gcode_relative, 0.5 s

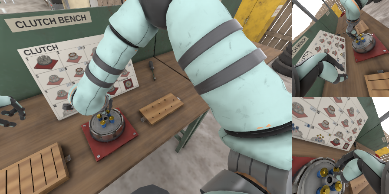R 477 -74 126, 0 0 -100, 80 -60 0, 13, tips 12 25 104, 20 48 105, 4 52 106. L 478 176 221, 0 -1 -100, -61 79 -1, 5, tips 13 -27 105, 13 -52 106, 6 -37 62. Base. Head -29 41. Camera 117 -40 551, 60 -37 -71, -48 -87 5

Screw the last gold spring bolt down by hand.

T1 G91 G1 X0.4 Y0.2 Z-0.3 A0.3 B0.3 C42.4 S13.9
T1 M100 (thumb) 0.2 0.9 0.0
T1 M100 (index) -1.1 0.8 -0.3
T2 G91 G1 X0.1 Y-0.3 Z0.0 A0.0 B0.0 C0.0 S5.0
